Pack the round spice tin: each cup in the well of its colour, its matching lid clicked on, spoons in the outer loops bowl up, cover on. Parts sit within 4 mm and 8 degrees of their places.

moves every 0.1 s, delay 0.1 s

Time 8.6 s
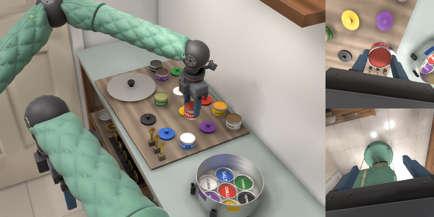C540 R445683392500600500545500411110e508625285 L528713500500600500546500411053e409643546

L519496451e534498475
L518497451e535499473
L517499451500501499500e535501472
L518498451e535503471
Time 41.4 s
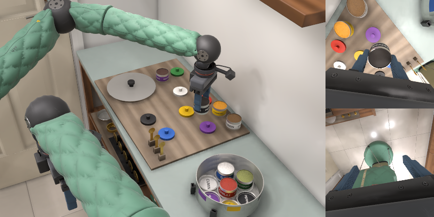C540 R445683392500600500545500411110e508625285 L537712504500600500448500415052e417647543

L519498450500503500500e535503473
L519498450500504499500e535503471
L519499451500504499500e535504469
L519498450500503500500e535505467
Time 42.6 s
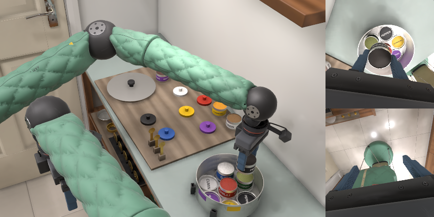C540 R445683392500600500545500411110e508624285 L564712438499600500436500423052e455647502

L503514490
L500509499
hold
hold
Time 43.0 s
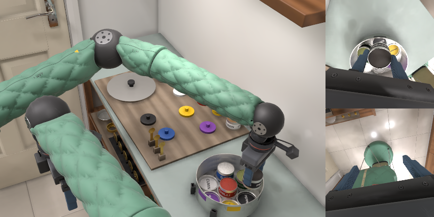C540 R445683392500600500545500411110e508624286 L567718431500600500434500424052e459650497

hold
hold
hold
L498499502
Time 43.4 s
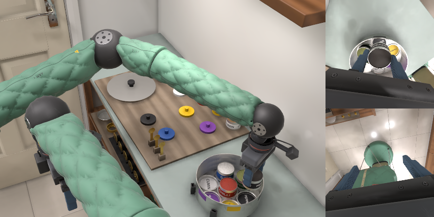C540 R445683392500600500545500411110e508624285 L567718430500600500434500425052e459650497

L497498503
hold
hold
hold
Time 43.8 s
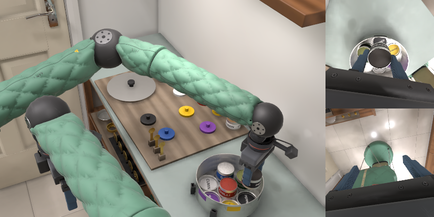C540 R445683392500600500545500411110e508624285 L567718431500600500434500425052e459650497

L499510500
L499522500500501500500
L499531500e508521497
L499532500e508519496
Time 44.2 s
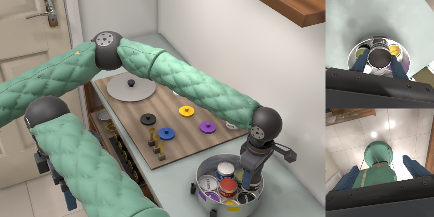C540 R445683392500600500545500411110e508624285 L567723431500600500434500425052e460654498

L498527500e507519497
L498519500e506517497
L498513501e506514496
L498511500
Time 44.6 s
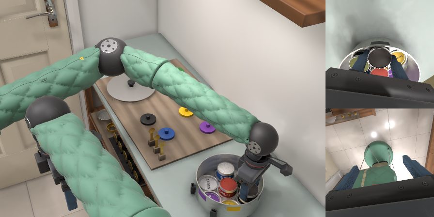C540 R445683392500600500545500411110e508624285 L567735431500600500434500425052e461659498

L499506500
hold
hold
hold
L499499501500500500510
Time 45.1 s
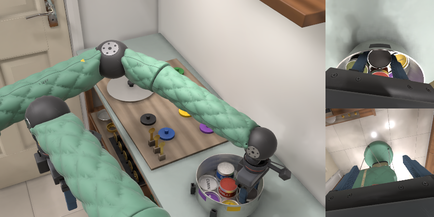C540 R445683392500600500545500411110e508624285 L567739431500600500434500425052e462660498

L499499501500500500508
hold
hold
L498492500
L498481500
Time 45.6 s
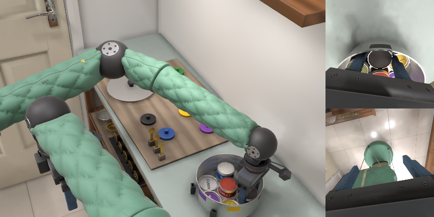C540 R445683392500600500545500411110e508624285 L567739431500600500434500425060e462661498

L498469501
L498458503500499500500e499485494
L498456513500495500500e495483499
L496464529500490500500e491488509
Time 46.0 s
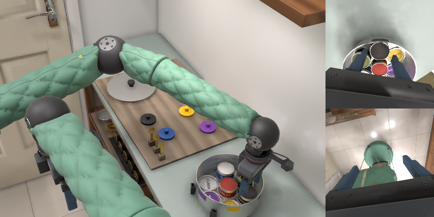C540 R445683392500600500545500411110e508624285 L567725432500600500435500424060e459652499

L495478544500486500511e488495518
L494490551500483500500e487501522
L494498553500482500500e487504522
L494499552500482500500e488505521
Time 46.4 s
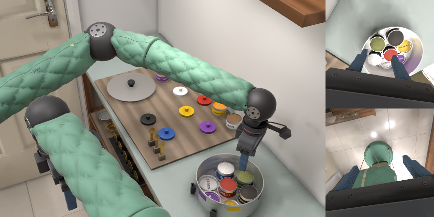C540 R445683392500600500545500411110e508624286 L565717448500600500451500413066e453649507

L494497552500482500500e488505520
L493498554500482500500e488505519
L493499552500483500500e489506517
L494498552500483500500e490507516
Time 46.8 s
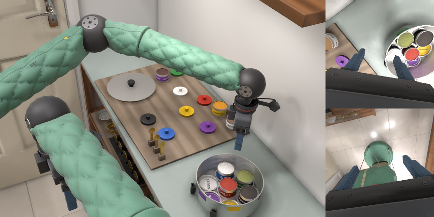C540 R445683392500600500545500411110e508624285 L563717471500600500476500403071e445648517

L494499553500482500500e491508515
L494499554501482500500e490509514
L494498554501482500500e491508512
L494498553500482500500e494508510
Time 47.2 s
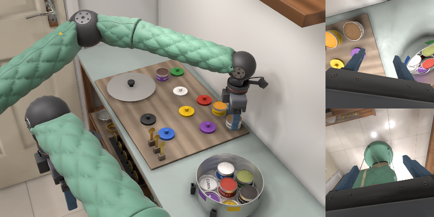C540 R445683392500600500545500411110e508624285 L561717495500600500503500400071e438649526

L494498553500482500500e495509509
L493499552500483500500e495511509
L493501551500483500500e498511507
L494505546501485500500e500513505
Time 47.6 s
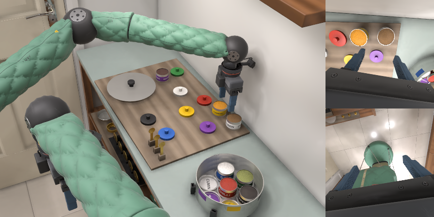C540 R445683392500600500545500411110e508625285 L558717518500600500529500404071e432650532

L496510533501489500500e503514502
L497514517500494500500
L498511506
L499505502
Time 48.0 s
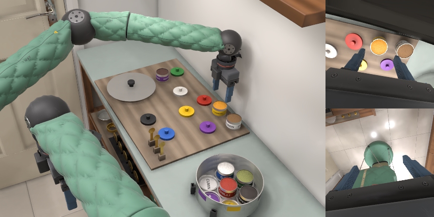C540 R445683392500600500545500411110e508625285 L557722532499600500545500411071e430653535

hold
hold
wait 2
L499499499
hold
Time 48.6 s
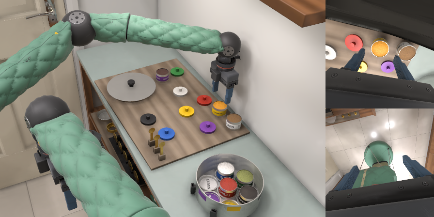C540 R445683392500600500545500411110e508624285 L557724533499600500545500411071e430654536

L499498499
hold
hold
hold
L498509500500499499500
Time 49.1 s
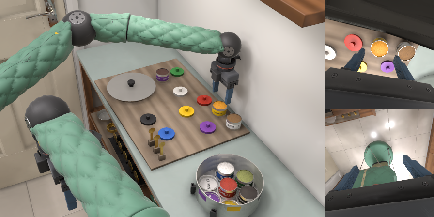C540 R445683392500600500545500411110e508625285 L557724532499600500545500411071e431654535

L498519500
L498524500
L499522500e511515496
L499518500
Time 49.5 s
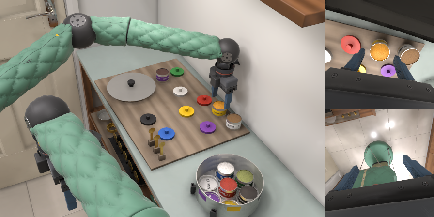C540 R445683392500600500545500411110e508625285 L557731533500600500546500411071e430658537

L499513499
L499507499
hold
hold
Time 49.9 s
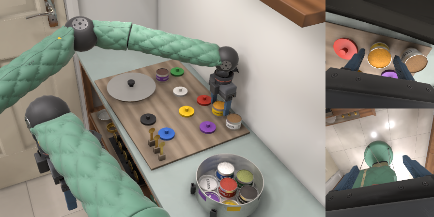C540 R445683392500600500545500411110e508624285 L557737532500600500546500411071e431660537

L498498500500500500460
L498498500500500500460
L499498500500500500460
L499498500500500500460
L499499500500500500490
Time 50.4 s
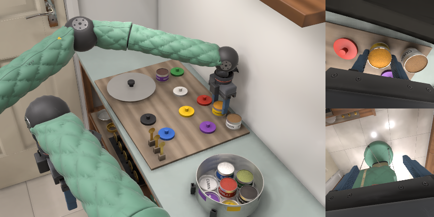C540 R445683392500600500545500411110e508624285 L557737533500600500546500411053e431660537

L499499500501500500490
L499499500501500500490
L499499500500500500500
hold
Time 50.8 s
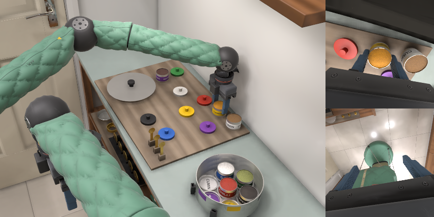C540 R445683392500600500545500411110e508624285 L557737533500600500546500411053e431660537

hold
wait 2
L499488500
L499476500
L498461498e505488492
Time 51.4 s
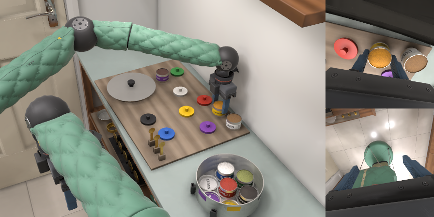C540 R445683392500600500545500411110e508625285 L557736533500600500546500411053e431660537

L498454494500499500500e505485490
L498452483500496500500e506483488
L497462470500493500500e507484487
L498474458500490500500e509487486
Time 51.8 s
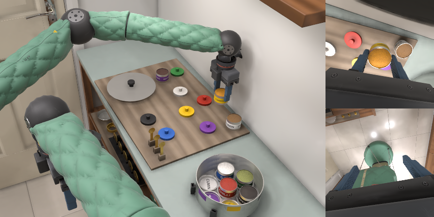C540 R445683392500600500545500411110e508624285 L557719529500600500548500412053e430651535

L497488452500488500500e511492486
L497496448500488500500e513494485
L497497447500488500500e514494484
L497498447499487500500e515495483
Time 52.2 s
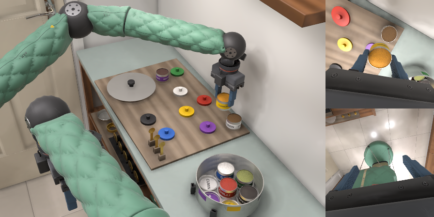C540 R445683392500600500545500411110e508625285 L556712509500600501562501422053e431644530

L496499447499487500500e516496482
L497498449500488500500e516497481
L497497448500488500500e517495478
L496499447499488500500e517495477
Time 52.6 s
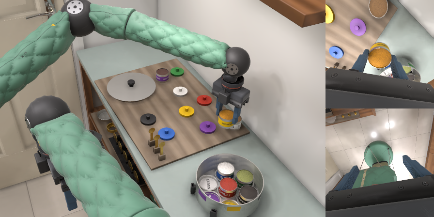C540 R445683392500600500545500411110e508624285 L555712486500600501576501435053e435639523

L496498448499488500500e517496477
L497498450500488500500e518497476
L497498449500488500500e519497474
L497498449500488500500e518497473
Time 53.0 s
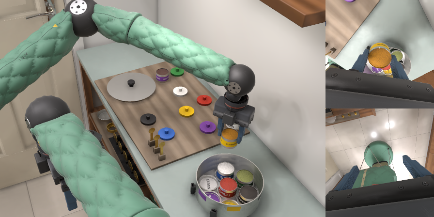C540 R445683392500600500545500411110e508624285 L555712463500600500587501450053e440634514

L496498448500488499500e518497471
L496498448500488499500e518497470
L496499449499488500500e519498468
L497503452499489500500e519501469
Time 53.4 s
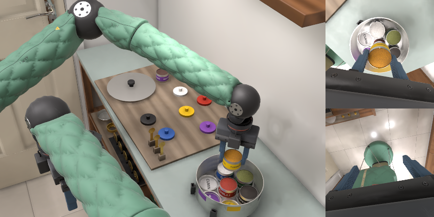C540 R445683392500600500545500411110e508624285 L554712440500600501594500467053e446629502

L497507460500490500500e517505474
L498511477500494500500e514509483
L498514490
L498509498499499500500
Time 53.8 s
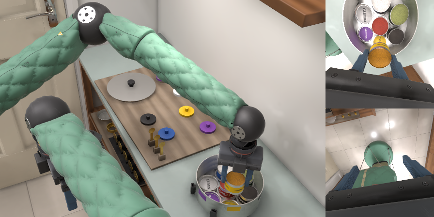C540 R445683392500600500545500411110e508624285 L553716423500600501598501481053e451628492

hold
hold
hold
L499510500
